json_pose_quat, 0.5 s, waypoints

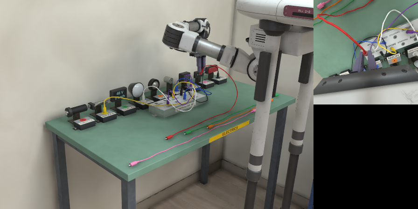R 668 -145 193, -8 -1 -100, 19 98 -2, 12. Base. Camera -554 1283 732, 68 -63 -37, -67 -74 1
{"arm": {"position": [0.668, -0.145, 0.193], "rotation": [0.039, -0.097, -0.995, 0.006], "gripper": 0.012}, "base": [0.000, 0.000, 0.000]}

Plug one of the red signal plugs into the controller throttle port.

{"arm": {"position": [0.707, -0.025, 0.186], "rotation": [0.207, 0.126, -0.969, 0.035], "gripper": 0.000}}
